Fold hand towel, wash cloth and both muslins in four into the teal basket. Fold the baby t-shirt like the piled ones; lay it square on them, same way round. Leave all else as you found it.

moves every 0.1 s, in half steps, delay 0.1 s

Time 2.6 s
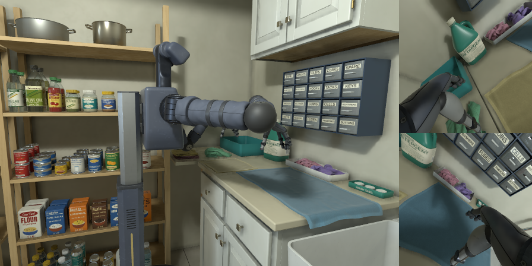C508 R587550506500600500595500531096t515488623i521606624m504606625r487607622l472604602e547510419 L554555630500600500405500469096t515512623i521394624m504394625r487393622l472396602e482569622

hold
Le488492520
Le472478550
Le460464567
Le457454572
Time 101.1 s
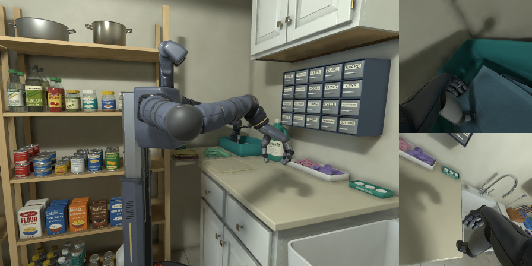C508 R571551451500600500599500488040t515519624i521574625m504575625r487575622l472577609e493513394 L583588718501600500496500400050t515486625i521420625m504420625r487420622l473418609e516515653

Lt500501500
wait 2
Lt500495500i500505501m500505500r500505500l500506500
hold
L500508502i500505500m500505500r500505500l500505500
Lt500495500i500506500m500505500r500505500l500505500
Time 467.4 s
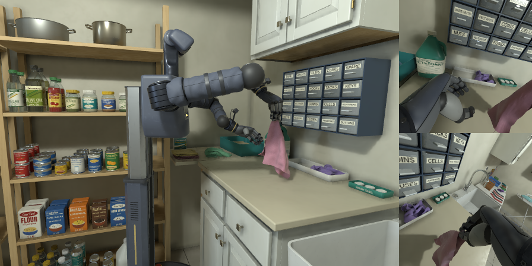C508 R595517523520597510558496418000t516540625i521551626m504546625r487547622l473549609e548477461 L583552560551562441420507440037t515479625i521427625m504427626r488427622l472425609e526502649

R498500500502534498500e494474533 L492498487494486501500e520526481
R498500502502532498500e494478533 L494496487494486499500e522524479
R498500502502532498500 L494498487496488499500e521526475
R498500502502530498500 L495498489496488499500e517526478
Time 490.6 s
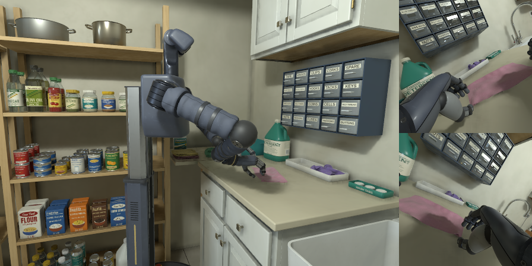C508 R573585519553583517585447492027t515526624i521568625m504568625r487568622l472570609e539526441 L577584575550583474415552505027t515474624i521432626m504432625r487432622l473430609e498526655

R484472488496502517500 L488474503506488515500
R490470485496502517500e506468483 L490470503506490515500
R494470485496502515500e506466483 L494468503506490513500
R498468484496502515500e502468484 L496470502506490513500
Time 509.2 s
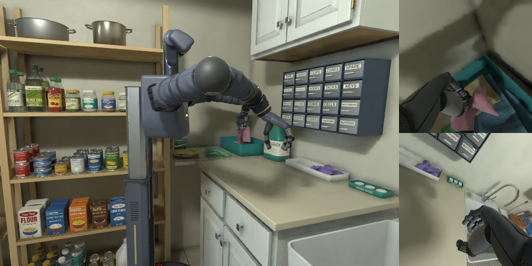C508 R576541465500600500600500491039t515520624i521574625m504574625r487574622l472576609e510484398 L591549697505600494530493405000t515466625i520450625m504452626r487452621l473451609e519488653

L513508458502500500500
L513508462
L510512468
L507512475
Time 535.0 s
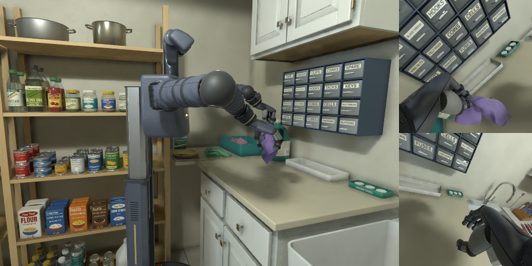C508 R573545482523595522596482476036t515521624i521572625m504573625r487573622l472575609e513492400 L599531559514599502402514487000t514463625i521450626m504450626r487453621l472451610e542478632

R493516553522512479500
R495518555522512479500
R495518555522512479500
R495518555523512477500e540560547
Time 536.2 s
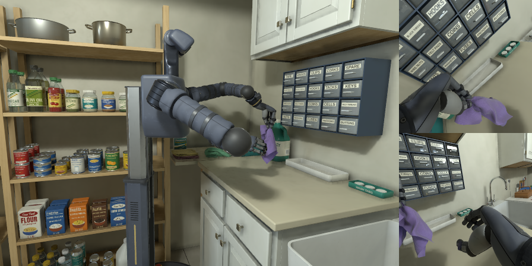C508 R574555519570553548570463439037t515521624i521572625m504573625r487573622l472575609e532531431 L599531559514599502402514487000t514463625i521450626m504450626r487453621l472451610e542478632

R515516555520510481500e467582561
R517516552518510484500e469570560
R516514550516508484500e471558560
R514512545516508484500e471550556
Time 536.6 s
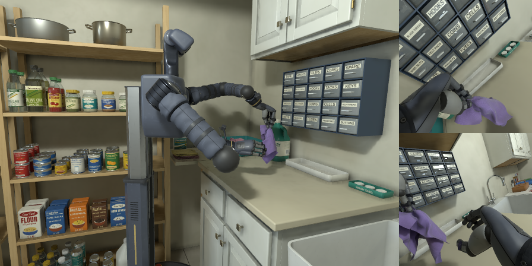C508 R578558531579537548560463429037t515521624i521572625m504573625r487573622l472575609e526549445 L599531559514599502402514487000t514463625i521450626m504450626r487453621l472451610e542478632

R513510539514506486500e472540552
R507506523509504491500e482522531
hold
R500500498
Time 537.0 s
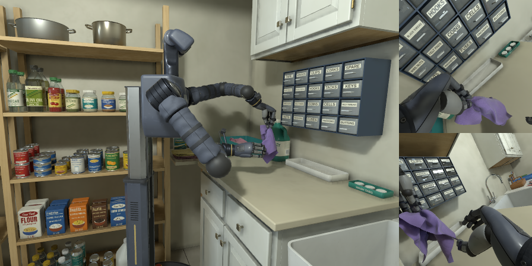C508 R580559538584526548554464424037t515521624i521572625m504573625r487573622l472575609e520557455 L599531560514599502402514487000t514463625i521450626m504450626r487453621l472451610e542478632

hold
hold
R500500500
hold
hold
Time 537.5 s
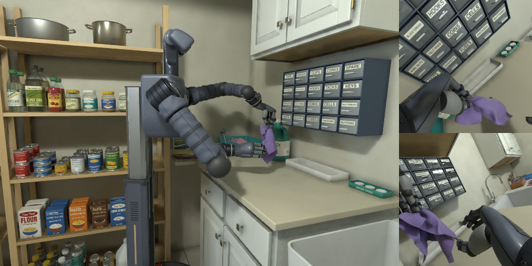C508 R580559538584526548554464424037t515521624i521572625m504573625r487573622l472575609e520557455 L599531559514599502402514487000t514463625i521450626m504450626r487453621l472451610e542478632

hold
hold
hold
hold
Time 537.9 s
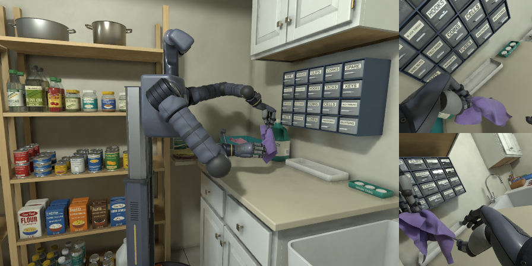C508 R580559538584526548554464424037t515521624i521572625m504573625r487573622l472575609e520557455 L599531559514599502402514487000t514463625i521450626m504450626r487453621l472451610e542478632

hold
hold
hold
hold
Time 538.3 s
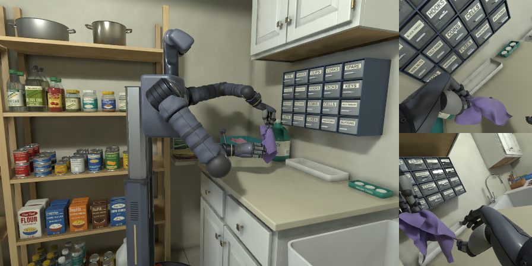C508 R580559538584526548554464424037t515521624i521572625m504573625r487573622l472575609e520557455 L599531559514599502402514487000t514463625i521450626m504450626r487453621l472451610e542478632

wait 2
R513504506t500503500i500497500m500496500r500496500l500497500
R524508513i500498500m500499500
R528510517t500502500i500498500m500498500
R528510517t500502500i500499500l500499500
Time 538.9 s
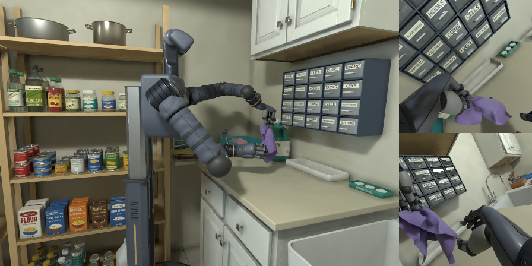C508 R583560539584526548554464424032t515523624i521570625m504571625r487570622l472573609e521557457 L599531559514599502402514487000t514463625i521450626m504450626r487453621l472451610e542478632

R528508515t500507499i500496500m500498500
R528508515t500501500i500499500m500500501
R528508513t500505499i500497499m500498500
R526508513t500497501i500501500m500499500e512492517
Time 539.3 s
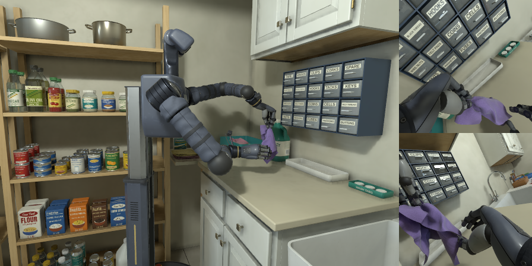C508 R590563543584526548554464424027t515527624i521568625m504570625r487569622l472572609e522557461 L599531559514599502402514487000t514463625i521450626m504450626r487453621l472451610e542478632

R517506508
Ri500502501
hold
hold
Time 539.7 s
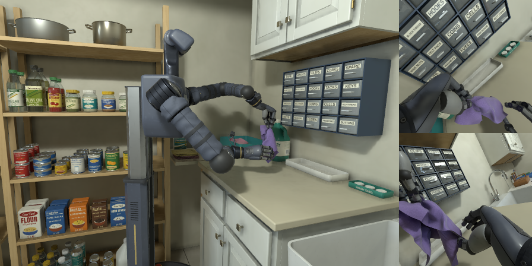C508 R593564544584526548554464424029t515525624i521569625m504569625r487569622l472572609e524556463 L599531559514599502402514487000t514463625i521450626m504450626r487453621l472451610e542478632

hold
hold
hold
Rt500505500i500494500m500495500r500494500l500495500
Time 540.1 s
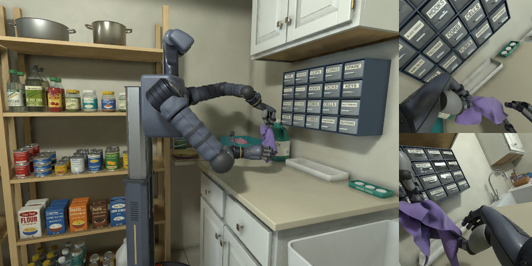C508 R593564544584526548554464424029t515525624i521569626m504569625r487569622l472572609e524556463 L599531559514599502402514487000t514463625i521450626m504450626r487453621l472451610e542478632

hold
Rt500505500i500494500m500495500r500494500l500495500
Rt500505500i500494500m500495500r500494500l500495500
Ri500494500m500495500r500494500l500494500
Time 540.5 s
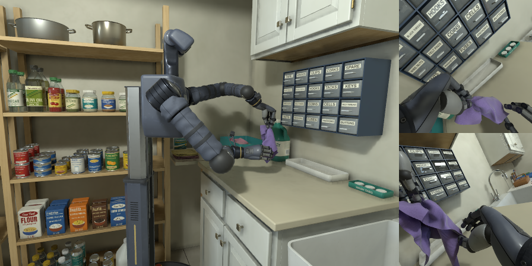C508 R593564544584526548554464424018t515530624i521563626m504563625r487563622l472567609e524556463 L599531559514599502402514487000t514463625i521450626m504450626r487453621l472451610e542478632

Rt500504500i500493500m500495500r500494500l500494500
Rt500505500i500493500m500495500r500494499l500494500
Rt500505500i500493500m500495500r500494500l500494500
Rt500505500i500493499m500495500r500494500l500494500
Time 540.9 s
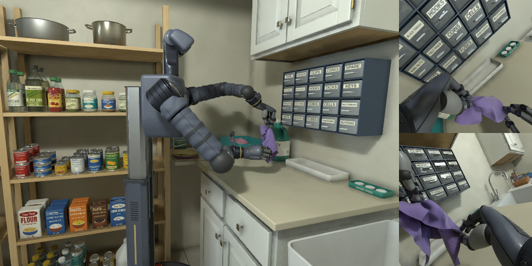C508 R593564544584526548554464424005t515535625i521555626m504557625r487555622l472559609e524556463 L599531559514599502402514487000t514463625i521450626m504450626r487453621l472451610e542478632

Rt500505500i500493498m500495500r500495500l500494500
Rt499505500m500495500r500495500l500494500
Rt500507500m500494500l501495500
Rt500506499i499499499m500498499
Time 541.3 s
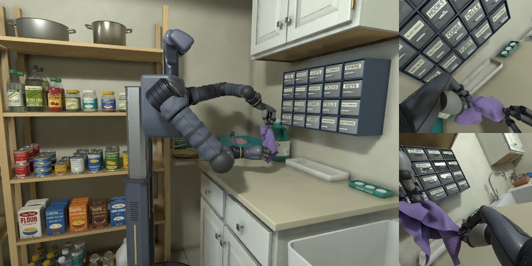C508 R593564544584526548554464424000t515537626i522550625m504552626r487549622l472552610e524556463 L599531559514599502402514487000t514463625i521450626m504450626r487453621l472451610e542478632

Rt501511496i499495498m500497498
Rt501516494i499491497m501496497
Rt502519493i499489496m501495498
hold
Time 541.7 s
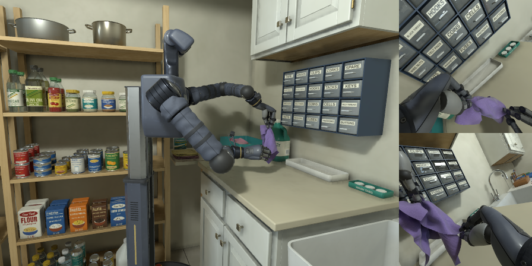C508 R593564544584526548554464424000t515541625i522550626m504550625r487547622l473549610e524556463 L599531559514599502402514487000t514463625i521450626m504450626r487453621l472451610e542478632

hold
hold
hold
hold
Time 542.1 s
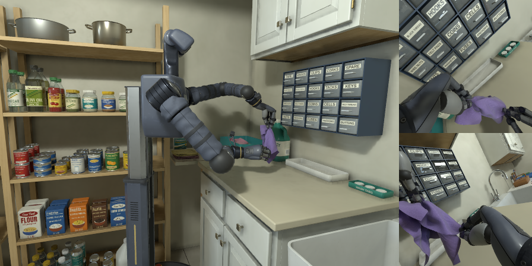C508 R593564544584526548554464424000t515542625i522550626m504549625r487547622l473549610e524556463 L599531559514599502402514487000t514463625i521450626m504450626r487453621l472451610e542478632

hold
hold
hold
hold
